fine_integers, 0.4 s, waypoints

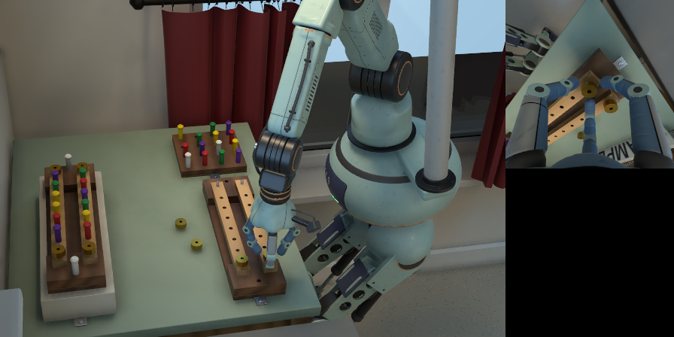R 301 332 73, 0 0 -100, 96 27 0, 38, tips 0 -27 146, 24 13 147, -24 14 147. Base. Camera 659 1476 1155, -21 -78 -59, -97 22 5
30117,33226,7312,-18944,-25060,-48,3803,0,-2667,14650,2352,1327,14663,-2354,1397,14678,0,0,0

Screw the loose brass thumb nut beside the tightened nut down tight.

30113,33227,7414,-7124,-30583,-55,3813,0,-2655,14658,2372,1404,14614,-2289,1398,14596,-18,2,0
